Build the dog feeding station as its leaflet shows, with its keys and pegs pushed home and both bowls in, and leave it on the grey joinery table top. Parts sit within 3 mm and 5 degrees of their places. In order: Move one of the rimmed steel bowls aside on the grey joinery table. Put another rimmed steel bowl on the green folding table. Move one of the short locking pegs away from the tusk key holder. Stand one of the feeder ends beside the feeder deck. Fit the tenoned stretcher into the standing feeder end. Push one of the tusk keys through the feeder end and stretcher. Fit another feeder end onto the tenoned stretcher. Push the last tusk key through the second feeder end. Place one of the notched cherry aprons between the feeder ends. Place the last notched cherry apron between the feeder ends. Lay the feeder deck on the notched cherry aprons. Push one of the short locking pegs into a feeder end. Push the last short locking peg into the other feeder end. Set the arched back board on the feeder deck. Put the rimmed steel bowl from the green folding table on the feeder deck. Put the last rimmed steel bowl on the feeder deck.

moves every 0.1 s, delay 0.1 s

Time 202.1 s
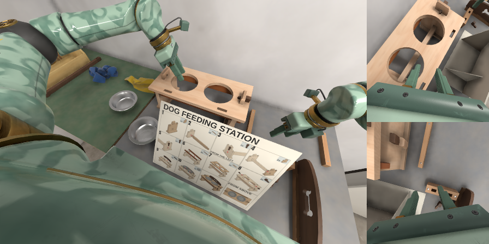C558 R596609300494599511600507496049e630558229 L504582357547588493489498401038e413539329

R506511475497517499500
R506512474497518499500
R505512474497517500500
R505512474497517500500
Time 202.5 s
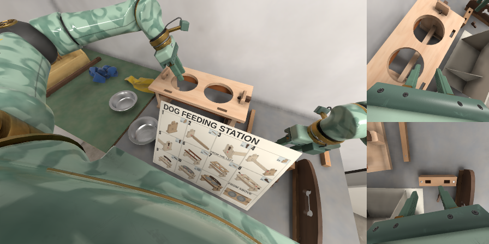C558 R598613291497600508596505473052e632559222 L504582357547588493489498401038e413539329

R505513473496518500500
R504513473496518499503
R503512474497517499500
R503513474497517499500
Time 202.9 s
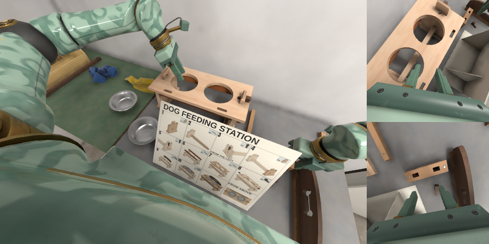C558 R600619279499600504585503448055e632561213 L504582357547588493489498401038e413539329

R503517477497516500500
R502519481497513500500
R501517489498507500500
R500513497500502500500
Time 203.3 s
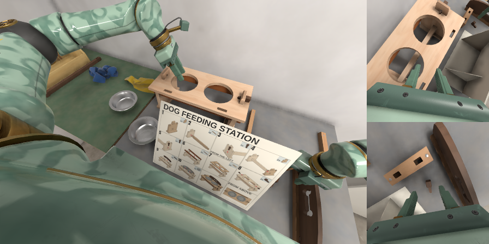C558 R601627270500600500572500430055e632562205 L504582357547588494489498401038e413539329

R500509499
R500505500
hold
hold
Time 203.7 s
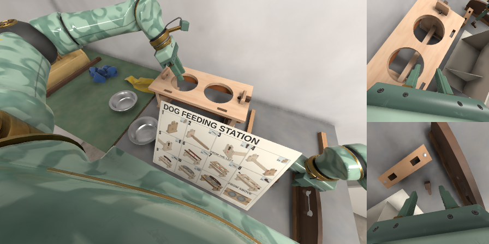C558 R602630270500600500571500430055e632564205 L504582357547588494489498401038e413539329

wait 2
R499508499
R499517500
R500522500
R500522500500500499500
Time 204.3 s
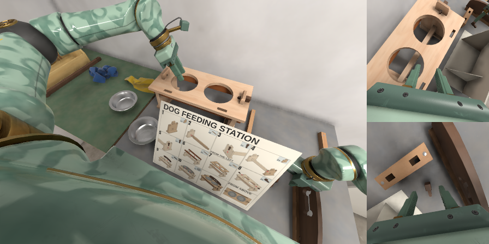C558 R601634270499600500571500430055e631565205 L504582357547588494489498401038e413539329

R500519500
R500516500
R500512499
R499507499
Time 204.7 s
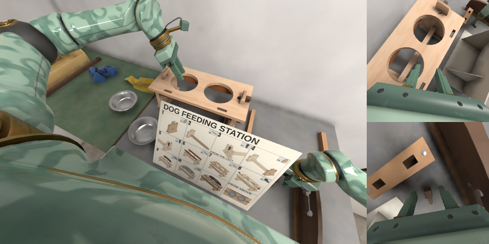C558 R602643270500600500571500430055e630569206 L504582357547588494489498401038e413539329

hold
R500500500
R500500500500500500460
R500500500500500500460
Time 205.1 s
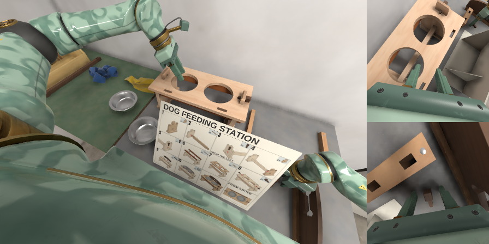C558 R601645270500600500571500430055e629570206 L504582357547588494489498401038e413539329

R500499500500500500460
R500499500500500500475
hold
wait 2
R500495499
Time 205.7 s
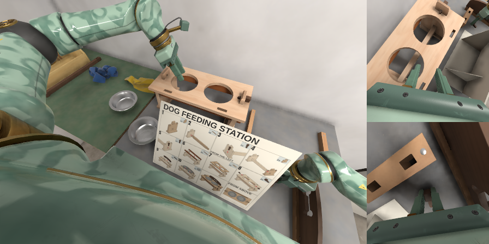C558 R601645270500600500571500430017e629570206 L504582357547588494489498401038e413539329

R500490499
R500486500
R499483500
R500484499
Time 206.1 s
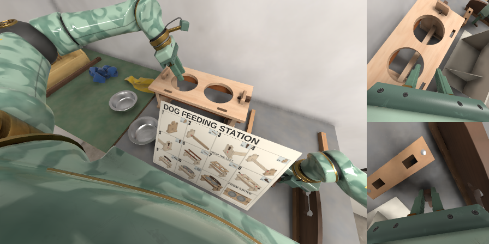C558 R601641270500600500571500430017e630569206 L504582357547588494489498401038e413539329

R500486500
R500491500
R500495500
R500497500
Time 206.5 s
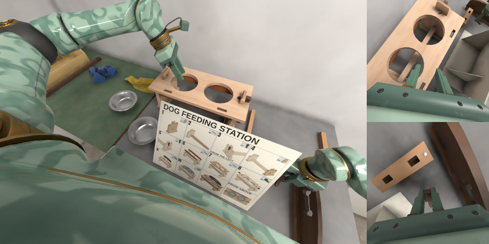C558 R601635270500600500571500430017e631566205 L504582357547588494489498401038e413539329

hold
hold
hold
R508486500
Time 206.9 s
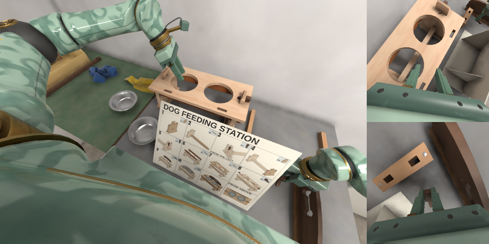C558 R601635270500600500571500430017e631566205 L504582357547588494489498401038e413539329

R517471500
R522462499
R525457500
R527454501
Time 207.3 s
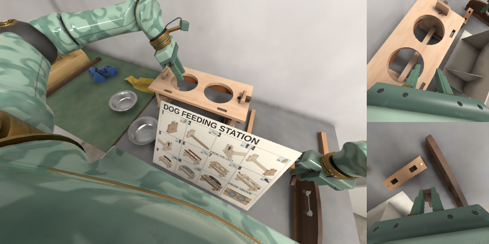C558 R609622270500600500571500430017e633560203 L504582357547588494489498401038e413539329

R527454500
R527454500
R527455500
R526456501
